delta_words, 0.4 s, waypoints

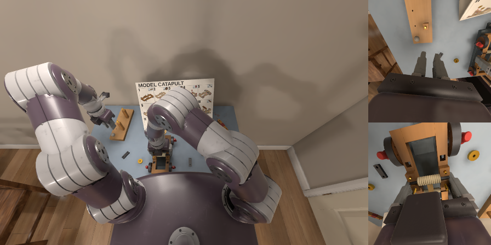R -116 744 284, 1 100 -1, -100 1 0, 86. L -369 636 386, 1 100 0, 94 -1 -33, 21. Base. Head 0 57. Camera 807, 0 84 54, 100 0 0

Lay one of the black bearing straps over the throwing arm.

R right 1 down 14 tipaway 1 close 10 L right 0 B500500500
